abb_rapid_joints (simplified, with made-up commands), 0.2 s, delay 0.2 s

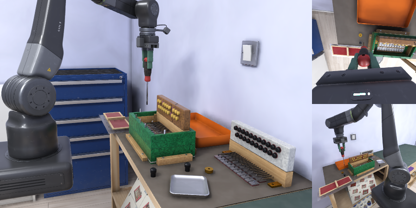R joints -34 26 76 0 78 24, 501 218 279, 0 0 -100, 18 -98 0, 31. Torso joints 487. Base. Camera 161 -893 387, 32 92 -23, 95 -32 1
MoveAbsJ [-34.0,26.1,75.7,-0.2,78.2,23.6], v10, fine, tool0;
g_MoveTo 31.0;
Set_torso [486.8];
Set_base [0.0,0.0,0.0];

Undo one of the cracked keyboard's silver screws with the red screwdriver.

MoveAbsJ [-31.7,24.6,77.5,-0.2,77.9,63.5], v80, fine, tool0;
g_MoveTo 0.0;
